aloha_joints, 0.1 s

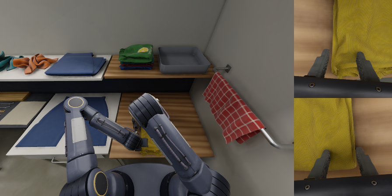R joints -51 75 -33 82 17 55 -156, 427 31 802, -18 -17 -97, 3 98 -17, 47. L joints 21 73 50 138 -120 67 120, 310 35 812, 27 -18 -95, -3 -98 18, 48. Torso joints 530. Base. Head 0 47. Camera 53 2 1544, 68 0 -73, 0 -100 0
[0.362, 1.276, 0.875, 2.406, -2.088, 1.171, 2.091, 0.44, -0.891, 1.304, -0.581, 1.440, 0.298, 0.954, -2.720, 0.42, 0.530, 0.000, 0.000, 0.000, 0.002, 0.821]

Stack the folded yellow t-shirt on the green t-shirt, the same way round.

[0.356, 1.283, 0.871, 2.407, -2.102, 1.179, 2.103, 0.39, -0.890, 1.302, -0.581, 1.442, 0.297, 0.954, -2.721, 0.40, 0.530, 0.000, 0.000, 0.000, 0.002, 0.821]
